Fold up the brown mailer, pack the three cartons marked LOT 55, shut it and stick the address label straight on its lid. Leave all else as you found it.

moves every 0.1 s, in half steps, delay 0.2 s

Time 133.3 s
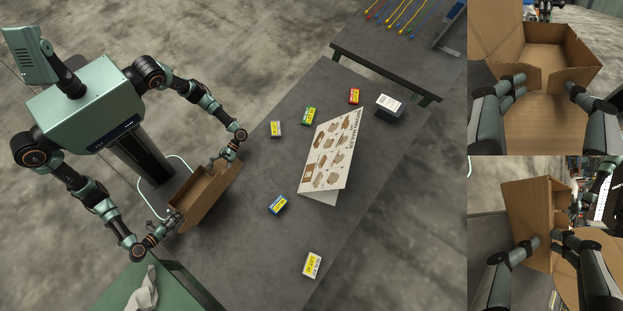C567 R421804305557540572524409533015t500483645i512515646m488515646e337761321 L461812359443540428421500562060t500539646i512462646m488462647e438755447

L465500455
Ri500490497m500495498 L481498472
Rm500495499 L494498490
Ri500491497
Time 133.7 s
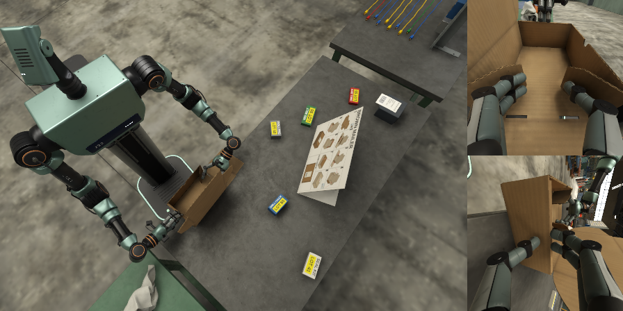C567 R421804305557540572524409533016t500483645i512516646m488516646e337761321 L454812350444541428421500562059t500539646i512463646m488462647e433758442

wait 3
L498500499i500499501
hold
hold
L498500499t500505500i500495500m500495500
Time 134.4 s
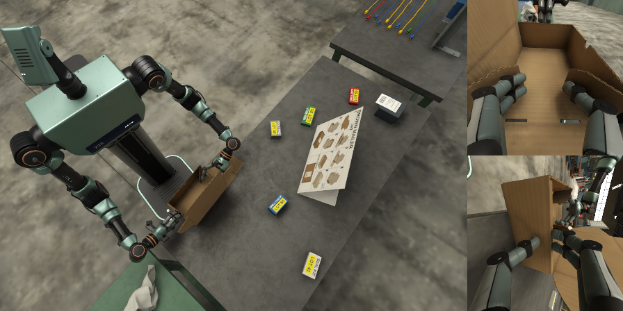C567 R421804305557541572524409533017t500483645i512517646m488517646e337761321 L454812350444541428421500562060t500539646i512462647m488462647e433758442

Lt500515499i500484499m500487499
Rm500494498 Lt500526498i500473498m500479499
Lt500528497i500469496m500479499
Lt500524497i500474496m500486500
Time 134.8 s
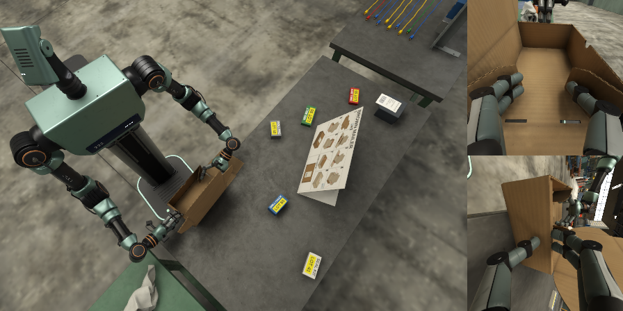C567 R421804305557541572524409533017t500483645i512517646m488517647e337761321 L454812350444541428421500562076t500547645i512453647m488454647e433758442

Lt500519496i500482496
Lt500513497i500490497
Lt500510497i500492497
L499500502t500494500i500499499m500504500
